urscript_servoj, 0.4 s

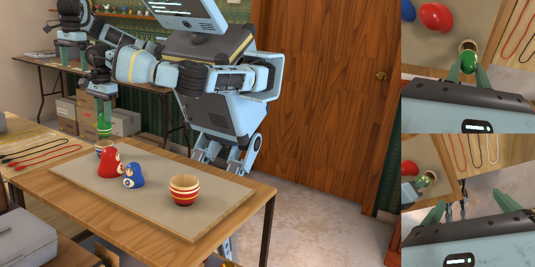R joints 155 48 -101 93 -65 105 -135, 496 -291 307, 0 0 -100, 0 -100 0, 110. L joints 123 -8 -79 61 88 -101 68, 532 -93 163, 0 0 -100, 0 -100 0, 33. Torso joints 377. Base. Camera 1261 864 551, -75 -56 -35, -61 80 3
servoj([2.7095, 0.8433, -1.7662, 1.6216, -1.1402, 1.8268, -2.3484]) # right
rq_move(0) # right
servoj([2.1475, -0.1368, -1.3820, 1.0571, 1.5421, -1.7608, 1.1946]) # left
rq_move(179) # left
set_torso([0.377])
set_base([0.000, 0.000, 0.0000])

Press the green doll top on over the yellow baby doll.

servoj([2.1273, -0.1376, -1.3938, 1.0507, 1.5240, -1.7412, 1.1846]) # left
rq_move(207) # left
